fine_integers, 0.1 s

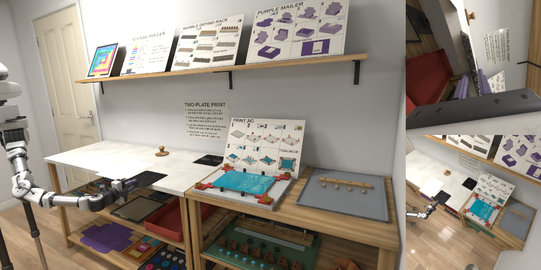R 844 -242 801, 71 71 0, 0 0 100, 21. Base. Camera 982 -1520 1326, 18 96 -23, 98 -20 -7
84430,-24187,80111,7295,17619,17584,2068,0,0,0

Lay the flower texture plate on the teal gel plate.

84430,-24187,80112,7298,17627,17575,11,11,-5,0
